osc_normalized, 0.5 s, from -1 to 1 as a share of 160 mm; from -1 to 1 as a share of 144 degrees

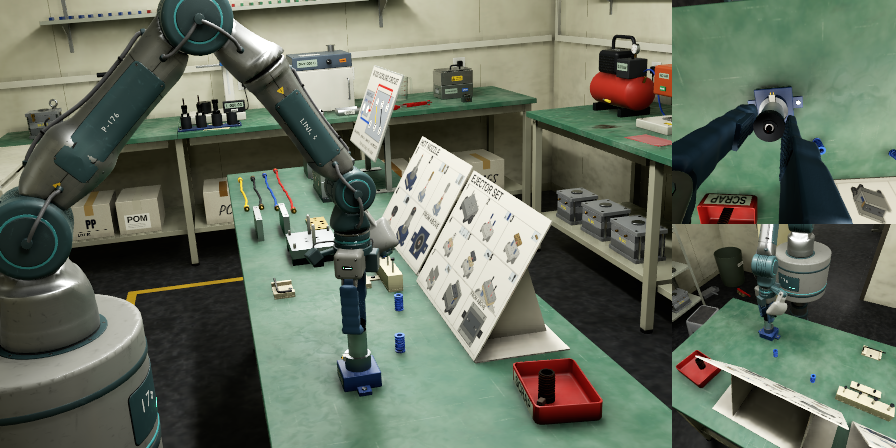R 526 138 115, -1 1 -100, 24 97 0, 34. Base. Camera 475 -1077 684, 2 95 -30, 100 -4 -7

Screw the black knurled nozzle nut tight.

[0.072, -0.092, 0.004, -0.001, 0.000, -0.443, 0.56, 0.000, 0.000, 0.000]
